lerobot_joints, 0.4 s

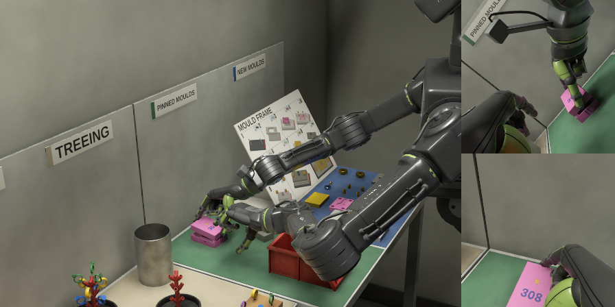R joints 51 20 -72 76 11 -50 100, 626 -26 46, 26 45 -86, 93 -35 10, 52, tips 16 4 125, 15 97 126, 7 45 62, -10 43 56, -22 42 51. L joints 52 39 -90 105 -24 -52 81, 545 78 81, 60 -4 -80, -72 40 -56, 52, tips 15 -1 124, 15 -92 125, 7 -43 74, -10 -40 66, -21 -39 60. Torso joints 467. Base. Camera 125 1388 847, 27 -89 -37, -96 -28 -4
{"right_j1.pos": 51.2, "right_j2.pos": 19.8, "right_j3.pos": -71.7, "right_j4.pos": 76.2, "right_j5.pos": 11.2, "right_j6.pos": -49.7, "right_j7.pos": 100.0, "right_grip.pos": 54, "right_thumb_x.pos": 15.6, "right_thumb_y.pos": 3.7, "right_thumb_z.pos": 124.9, "right_index_x.pos": 14.6, "right_index_y.pos": 97.1, "right_index_z.pos": 126.1, "right_middle_x.pos": 6.6, "right_middle_y.pos": 44.7, "right_middle_z.pos": 62.4, "right_ring_x.pos": -10.4, "right_ring_y.pos": 42.7, "right_ring_z.pos": 56.1, "right_little_x.pos": -21.8, "right_little_y.pos": 41.6, "right_little_z.pos": 51.2, "left_j1.pos": 52.4, "left_j2.pos": 38.5, "left_j3.pos": -89.7, "left_j4.pos": 104.9, "left_j5.pos": -23.7, "left_j6.pos": -52.2, "left_j7.pos": 81.4, "left_grip.pos": 54, "left_thumb_x.pos": 15.1, "left_thumb_y.pos": -0.7, "left_thumb_z.pos": 124.1, "left_index_x.pos": 14.7, "left_index_y.pos": -92.3, "left_index_z.pos": 125.3, "left_middle_x.pos": 6.6, "left_middle_y.pos": -43.5, "left_middle_z.pos": 74.5, "left_ring_x.pos": -10.0, "left_ring_y.pos": -40.1, "left_ring_z.pos": 66.1, "left_little_x.pos": -21.5, "left_little_y.pos": -39.2, "left_little_z.pos": 59.6, "t1.pos": 467.0, "forward.pos": 0.0, "left.pos": 0.0, "turn_left.pos": 0.0}

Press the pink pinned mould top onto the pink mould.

{"right_j1.pos": 51.9, "right_j2.pos": 19.6, "right_j3.pos": -71.4, "right_j4.pos": 73.8, "right_j5.pos": 15.7, "right_j6.pos": -47.9, "right_j7.pos": 98.1, "right_grip.pos": 39, "right_thumb_x.pos": 16.2, "right_thumb_y.pos": 38.5, "right_thumb_z.pos": 120.8, "right_index_x.pos": 16.0, "right_index_y.pos": 66.5, "right_index_z.pos": 127.7, "right_middle_x.pos": 6.6, "right_middle_y.pos": 44.8, "right_middle_z.pos": 62.4, "right_ring_x.pos": -10.6, "right_ring_y.pos": 43.0, "right_ring_z.pos": 56.0, "right_little_x.pos": -21.4, "right_little_y.pos": 41.6, "right_little_z.pos": 51.2, "left_j1.pos": 52.5, "left_j2.pos": 38.4, "left_j3.pos": -89.7, "left_j4.pos": 104.7, "left_j5.pos": -23.6, "left_j6.pos": -52.0, "left_j7.pos": 81.4, "left_grip.pos": 54, "left_thumb_x.pos": 15.2, "left_thumb_y.pos": -0.2, "left_thumb_z.pos": 124.3, "left_index_x.pos": 14.6, "left_index_y.pos": -92.2, "left_index_z.pos": 125.3, "left_middle_x.pos": 6.6, "left_middle_y.pos": -43.5, "left_middle_z.pos": 73.7, "left_ring_x.pos": -10.1, "left_ring_y.pos": -40.3, "left_ring_z.pos": 65.3, "left_little_x.pos": -20.7, "left_little_y.pos": -39.1, "left_little_z.pos": 59.1, "t1.pos": 466.9, "forward.pos": 0.0, "left.pos": 0.2, "turn_left.pos": 0.0}
